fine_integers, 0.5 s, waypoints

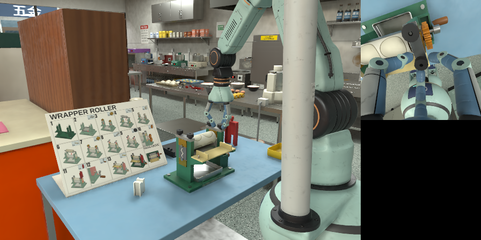R 386 -85 202, -1 0 -100, -70 -71 0, 31, tips 0 -24 147, 20 12 146, -21 12 147. Base. Camera -285 672 501, 74 -61 -27, -64 -77 0
38621,-8467,20158,29038,-11961,-80,3144,0,-2393,14670,2042,1170,14641,-2071,1153,14673,0,0,0

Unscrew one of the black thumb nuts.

38624,-8463,20121,21958,-22419,-108,1623,0,-1487,14675,1504,901,14647,-1408,793,14689,-56,37,-1
